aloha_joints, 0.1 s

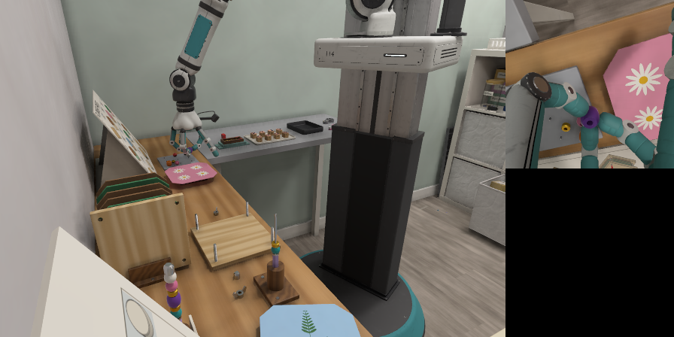R joints 55 65 86 0 29 -53, 388 -464 58, 0 -1 -100, 100 -3 0, 15, tips 0 -16 132, 105 -34 136, 10 13 133, -9 12 132, -105 -34 135. Torso joints 864. Camera 1029 454 444, -67 -64 -38, -68 73 -2
[0.953, 1.131, 1.507, -0.007, 0.498, -0.917, 0.10, 0.000, -0.016, 0.132, 0.105, -0.034, 0.136, 0.010, 0.013, 0.133, -0.009, 0.012, 0.132, -0.105, -0.034, 0.135, 0.864]

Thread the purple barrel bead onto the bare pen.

[0.867, 1.050, 1.632, -0.006, 0.457, -0.779, 0.08, 0.000, -0.015, 0.131, 0.103, -0.034, 0.136, 0.009, 0.012, 0.131, -0.008, 0.012, 0.131, -0.103, -0.034, 0.137, 0.864]
